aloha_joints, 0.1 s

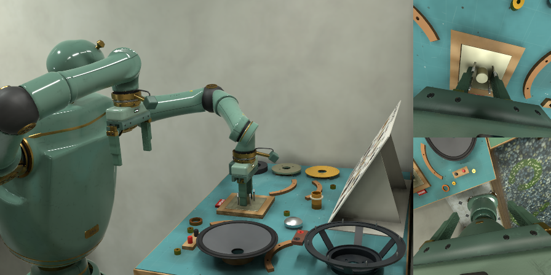R joints 140 27 -89 111 -94 116 -134, 405 -76 263, 0 0 -100, 0 -100 0, 110. L joints 113 50 -105 101 123 -97 86, 539 264 28, -2 1 -100, 11 -99 -1, 40. Torso joints 189. Base. Camera 1145 -1004 616, -48 84 -27, 88 48 -7
[1.966, 0.869, -1.832, 1.757, 2.145, -1.691, 1.497, 0.37, 2.445, 0.475, -1.550, 1.929, -1.642, 2.030, -2.335, 1.00, 0.189, 0.000, 0.000, 0.000]

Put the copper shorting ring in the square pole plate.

[1.989, 0.870, -1.830, 1.758, 2.173, -1.713, 1.503, 0.37, 2.446, 0.476, -1.550, 1.929, -1.641, 2.030, -2.334, 1.00, 0.189, 0.000, 0.000, 0.000]
